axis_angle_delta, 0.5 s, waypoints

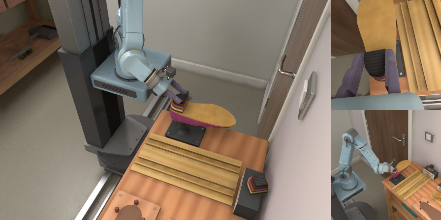R 406 -295 1002, 83 1 -56, 1 -100 -1, 35. Base. Camera 630 -936 1635, -27 65 -71, 92 39 1

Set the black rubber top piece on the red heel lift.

position: 0.1 0.0 -0.7; rotation: -0.63 0.73 -0.27 0.1; gripper: 2.5
base: 0.0 0.0 0.0
